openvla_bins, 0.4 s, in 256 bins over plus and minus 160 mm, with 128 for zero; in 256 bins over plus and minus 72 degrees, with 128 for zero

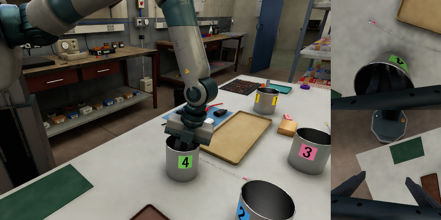R -442 15 247, 0 90 43, 92 -17 35, 128. L 40 176 628, -20 87 46, 95 28 -12, 21. Base. Camera 1269, -1 -90 -43

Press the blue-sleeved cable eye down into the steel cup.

128 128 128 128 128 128 255 129 128 129 126 146 131 42 128 128 128
